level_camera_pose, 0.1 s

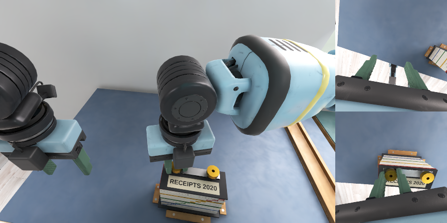R 20 337 175, -1 100 1, 99 1 15, 26. L -202 312 158, 1 100 0, 100 -1 -2, 66. Base. Head 0 44. Camera 1235, 0 69 72, 100 0 0
R505584294499600501599501515026 L450578290501600500600499498066 B500500500 E500500

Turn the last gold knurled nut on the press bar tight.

R505584294500600501594501466020
